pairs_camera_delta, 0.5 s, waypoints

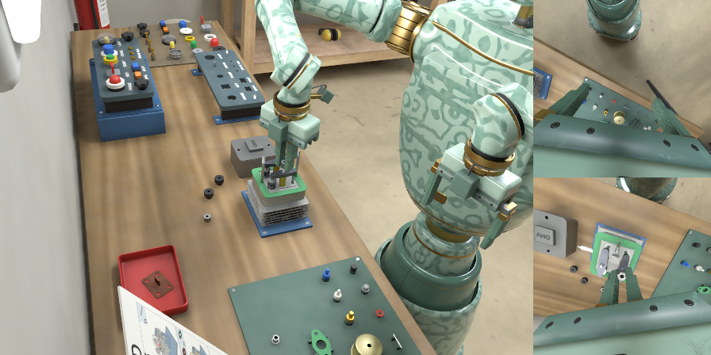R 37 -32 945, -7 75 66, 76 47 -46, 13. L 324 70 787, -7 76 65, 59 56 -58, 110. Base. Camera 740, 6 -76 -65

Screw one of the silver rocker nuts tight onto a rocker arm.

R: position x=-1 y=+7 z=+6 rotation rx=+0.1 ry=+0.6 rz=+0.5 grip=-13 | L: position x=+0 y=+0 z=+0 rotation rx=-0.3 ry=+0.2 rz=-0.3 | base forward=+0 left=+0 turn_left=+0.0
